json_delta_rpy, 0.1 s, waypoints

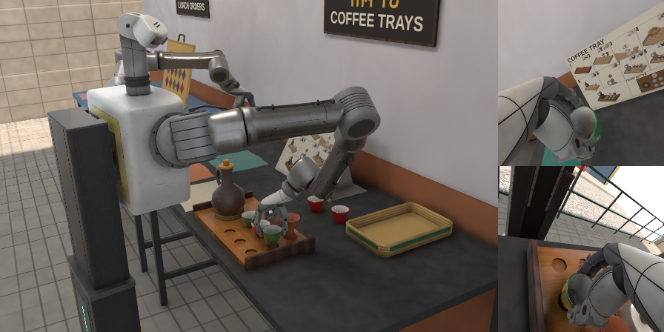R 415 -61 70, 1 -1 -100, -69 72 -1, 50, tips 13 16 134, 26 82 136, 7 83 135, -11 46 60. L 638 427 303, 1 0 -100, -98 -21 -1, 49, tips 13 -17 134, 26 -82 136, 7 -83 136, -11 -47 60. Base. Camera -377 -1197 828, 50 79 -36, 84 -55 -4

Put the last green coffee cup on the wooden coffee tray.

{"right": {"position": {"x": -0.2, "y": 0.5, "z": -3.0}, "rotation": {"roll": 0.4, "pitch": 0.2, "yaw": -0.1}, "grip": 0.34, "thumb": {"thumb_x": 0.7, "thumb_y": 9.0, "thumb_z": -0.8}, "index": {"index_x": -0.5, "index_y": -4.5, "index_z": -1.4}, "middle": {"middle_x": -0.2, "middle_y": -3.8, "middle_z": -0.8}, "ring": {"ring_x": 0.0, "ring_y": -0.8, "ring_z": 0.6}}, "left": {"position": {"x": -0.1, "y": -0.1, "z": 0.2}, "grip": 0.34, "thumb": {"thumb_x": 2.0, "thumb_y": -10.0, "thumb_z": -1.0}, "index": {"index_x": -1.6, "index_y": 4.9, "index_z": -0.2}, "middle": {"middle_x": 0.2, "middle_y": 4.2, "middle_z": -0.8}, "ring": {"ring_x": 0.0, "ring_y": -0.1, "ring_z": 0.0}}, "base": {"forward": 0.0, "left": 0.2, "turn_left": 0.0}}
